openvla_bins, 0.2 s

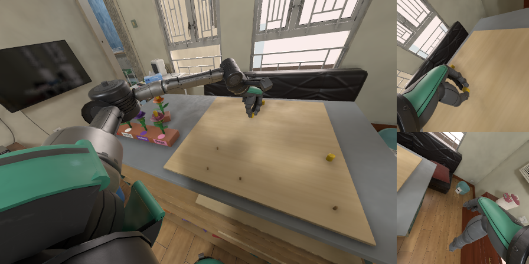R 505 26 -33, 16 77 62, 69 -54 49, 96, tips 15 -12 123, 21 106 124, 4 106 125, -13 107 122, -28 104 102. L 220 -78 540, 19 74 64, -76 53 -38, 8, tips 15 -34 124, 24 -57 126, 6 -57 125, -9 -41 61, -21 -40 56. Base. Head 45 30. Camera 1216, -16 -76 -62

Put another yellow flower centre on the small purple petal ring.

128 128 128 128 128 128 255 128 128 128 128 128 128 128 128 128 128 128 128 128 128 128 109 125 125 127 126 126 0 128 128 128 128 128 128 128 128 128 128 128 128 128 128 128 128 128 128 128 128
